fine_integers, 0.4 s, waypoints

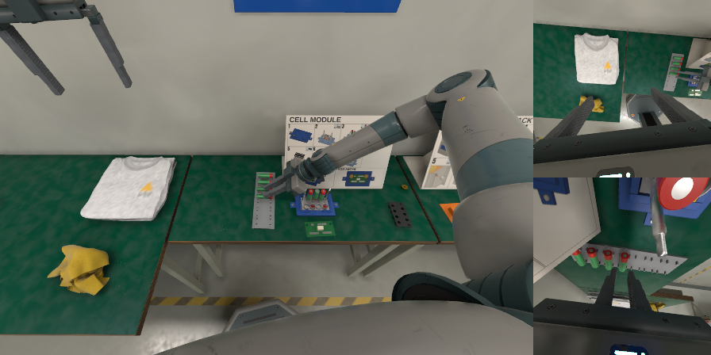R 571 -118 854, 18 68 -71, -97 25 -1, 24. L 637 259 1300, 0 0 -100, 0 -100 0, 128. Base. Camera 130 -16 1533, 59 -13 -79, -22 -98 0
57083,-11811,85388,-14991,19387,6114,2443,63685,25876,130020,31415,21,-34,12800,0,0,0

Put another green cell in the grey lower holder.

57157,-11709,82470,-15025,19359,6190,2443,63684,25875,130017,31411,20,-27,12800,2,6,-2
